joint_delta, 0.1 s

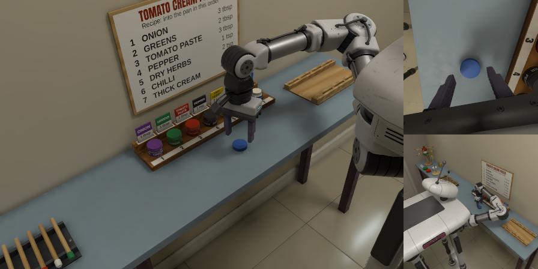R joints 48 108 -73 128 114 -92 153, 569 124 767, 0 0 -100, 94 34 0, 58. Torso joints 365. Base. Camera 16 618 1379, 65 -43 -63, -61 -79 -8

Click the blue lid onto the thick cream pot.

R498493489507492506503500 B500500500
